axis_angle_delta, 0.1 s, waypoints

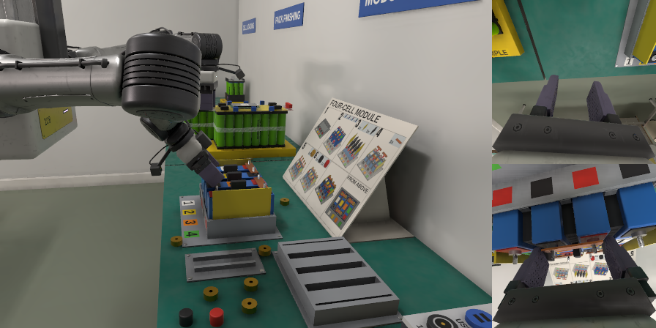R 458 -92 873, 66 4 -75, -6 100 0, 87. L 460 200 989, 0 0 -100, -20 -98 0, 46. Base. Camera 413 -902 1164, 15 94 -32, 99 -15 2

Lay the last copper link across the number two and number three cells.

right position: 0.0 0.0 0.8; rotation: 0.59 -0.79 -0.15 0.5; gripper: 8.7
left position: 0.0 0.0 0.0; rotation: 0.04 0.04 1.00 0.5
base: 0.0 0.0 0.0
